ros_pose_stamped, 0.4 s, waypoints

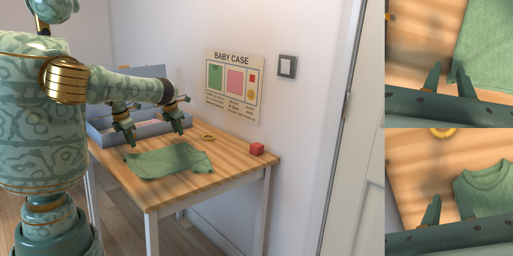R 590 52 70, 30 0 -96, 0 -100 0, 30. L 358 57 70, 24 0 -97, -2 -100 0, 30. Base. Camera -121 -1056 592, 54 76 -36, 81 -58 0
right_pose: {position: {x: 0.5899, y: 0.0517, z: 0.0701}, orientation: {x: -0.989, y: 0.001, z: -0.149, w: 0.002}}
right_gripper: {position: 0.0305}
left_pose: {position: {x: 0.3585, y: 0.0569, z: 0.0701}, orientation: {x: -0.993, y: 0.011, z: -0.122, w: 0.000}}
left_gripper: {position: 0.0300}
base: {forward: 0.0000, left: 0.0000, turn_left: 0.000}

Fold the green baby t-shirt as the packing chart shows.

right_pose: {position: {x: 0.5898, y: 0.0122, z: 0.1008}, orientation: {x: -0.989, y: 0.001, z: -0.149, w: 0.002}}
left_pose: {position: {x: 0.3576, y: 0.0186, z: 0.1006}, orientation: {x: -0.993, y: 0.011, z: -0.122, w: 0.001}}
base: {forward: -0.0001, left: -0.0001, turn_left: 0.000}
